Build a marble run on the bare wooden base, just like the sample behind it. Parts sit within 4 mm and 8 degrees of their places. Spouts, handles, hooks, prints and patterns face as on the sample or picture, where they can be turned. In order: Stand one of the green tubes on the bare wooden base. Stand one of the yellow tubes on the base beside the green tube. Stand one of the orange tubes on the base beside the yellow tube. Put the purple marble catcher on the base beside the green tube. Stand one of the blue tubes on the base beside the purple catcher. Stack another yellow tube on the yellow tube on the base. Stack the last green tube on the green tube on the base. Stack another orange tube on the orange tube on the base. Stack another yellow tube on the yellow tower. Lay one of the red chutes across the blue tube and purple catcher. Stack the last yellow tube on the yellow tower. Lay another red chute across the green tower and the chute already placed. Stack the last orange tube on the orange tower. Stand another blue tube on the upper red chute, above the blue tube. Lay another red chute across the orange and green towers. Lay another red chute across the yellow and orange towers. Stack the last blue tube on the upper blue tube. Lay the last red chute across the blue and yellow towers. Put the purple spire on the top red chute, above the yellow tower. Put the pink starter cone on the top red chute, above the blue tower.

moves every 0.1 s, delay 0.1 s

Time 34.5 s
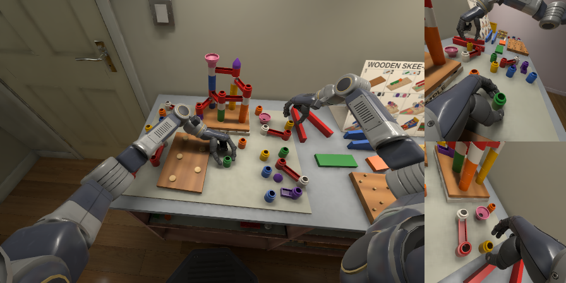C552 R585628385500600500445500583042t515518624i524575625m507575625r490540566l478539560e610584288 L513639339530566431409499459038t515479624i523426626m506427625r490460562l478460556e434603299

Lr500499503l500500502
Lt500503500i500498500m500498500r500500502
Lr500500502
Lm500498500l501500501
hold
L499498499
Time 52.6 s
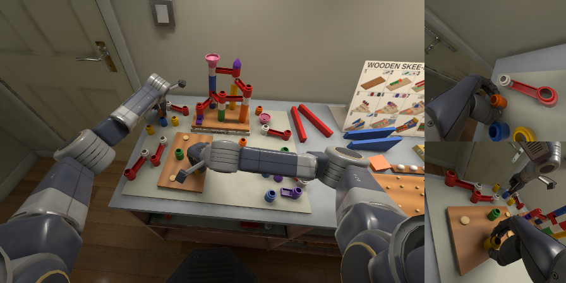C552 R488634328498600502445497583022t514530624i523568625m505567625r490543556l478542551e582596306 L441637404500600500555500417024t516471623i524431625m506433624r490459561l479460555e426585308

Lt502477492i498513497m500513496r500500497l500500498
Lt501479493i499512497m500512496l500499498
Rt503527490i498485496m501485494 Lt501481494i499511498m500511497r500499497l500499498
Lt501483495i499509498m500509497l500499498
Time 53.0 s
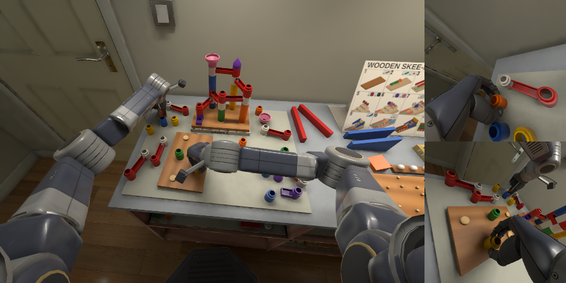C552 R488634328498600502445497583023t514530624i523568625m506567625r490543556l478542551e582596306 L441637404500600501555500417024t516471623i524432625m506434625r490459558l479459553e426585308

Lt501485496i498507498m500508497r499499498
Lt500488497i499506499m500507498r499499499l500499499
Lt500489497i499505499m500506498
Lt500490497m499505498r500498499
L500501499i499504499
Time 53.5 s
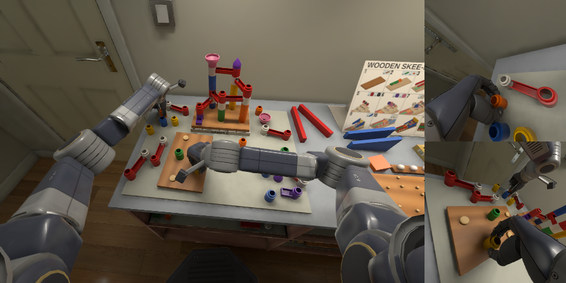C552 R488634328498600502445497583023t515530624i523568625m507567625r490543556l478542551e582596306 L441637404500600501555501417025t515472624i524432625m506434625r490457556l478458551e426585308

hold
Lt501487497i499506498
Lt501485496i499507498m500507498
Rt502521493i498489497m499488496 L500498499t502480494i499509498m500509497
R501503499t501507498i499496499m500496499 L500489499t503473490i498513496m500513495
R501501499500500500500t500499500i500501500m500501500 L501477498500501500500i498514496e494489502
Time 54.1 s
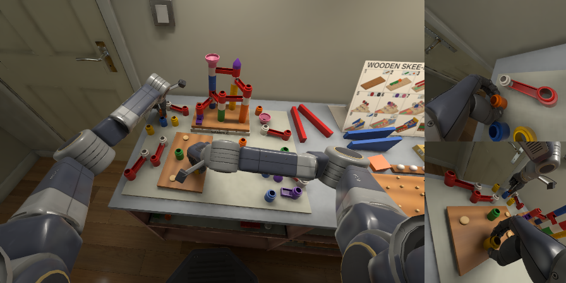C552 R488634328498600502445498583023t515529624i523568625m506567625r490543556l478542551e582595306 L441637404500600500555500417024t516471623i524432625m506434625r490457556l478458551e426584308

R501500499t500498500i500502500m501502500 L504466489500505500500t502472490i498515496m500515495
R501499499t500498500i500503500m500503500 L506462477500509500500
R500498499t500497500i500504500m500504500 L509470465500514500500t502475491i498513496m500513495
R500495499t500490500i500508500m500508500r500498503l500500503 L511483457500517500500t502472489i498515496m500514494
